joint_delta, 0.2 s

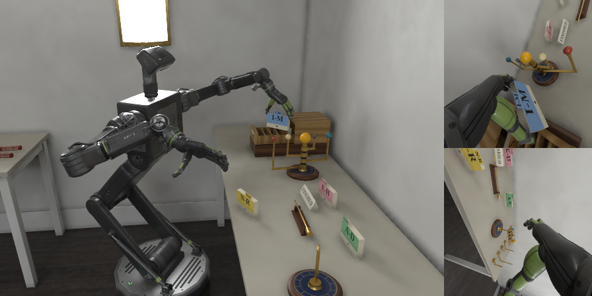R joints 52 84 -31 127 54 -68 -12, 472 -405 287, 48 -61 -63, 79 62 0, 96, tips 15 -37 106, 21 130 107, 4 130 108, -13 131 104, -31 125 84. L joints 102 75 -82 97 81 -76 8, 501 426 257, 0 16 -99, -98 20 3, 96, tips 15 19 119, 22 -116 118, 5 -110 122, -12 -109 120, -28 -107 100. Torso joints 360. Base. Camera 958 -1338 803, -37 85 -37, 92 40 -1

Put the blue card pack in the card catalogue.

R502497500501499495500500t500500501m500500500r500500500l500501499 L500501500498501501498500t499489503i496518506m504504500r500500500l500500500 B500500500
